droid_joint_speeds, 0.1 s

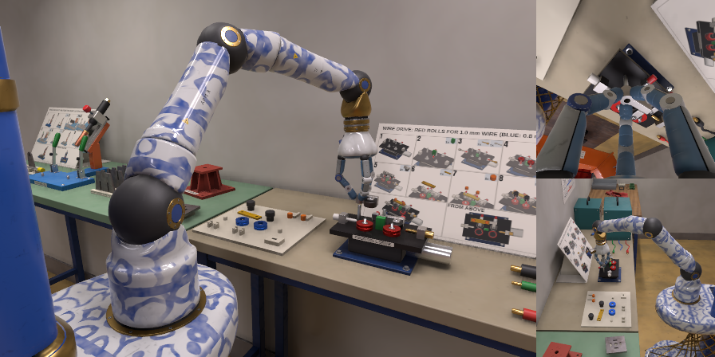R joints -12 38 -45 83 19 70 45, 535 -179 117, -7 -11 -99, 21 -97 9, 12, tips 0 -12 146, 13 8 147, -12 7 147. Torso joints 502. Base. Camera -300 -450 389, 82 52 -26, 53 -85 -2

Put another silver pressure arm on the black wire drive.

[0.02, 0.00, 0.03, 0.09, 0.00, -0.10, -0.10, 1.00, 0.000, 0.000, 0.000, 0.000, 0.000, 0.000, 0.000, 0.000, 0.000, 0.000, 0.000, 0.000, 0.00]
